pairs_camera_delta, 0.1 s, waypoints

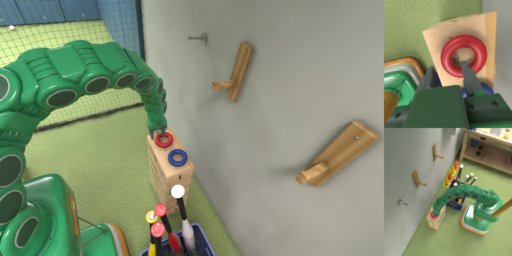R -190 42 1076, -10 67 74, 90 -25 35, 51. Camera 1498, 10 -67 -73

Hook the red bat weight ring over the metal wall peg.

position x=-3 y=+25 z=+26 rotation rx=-0.1 ry=+0.2 rz=+0.2
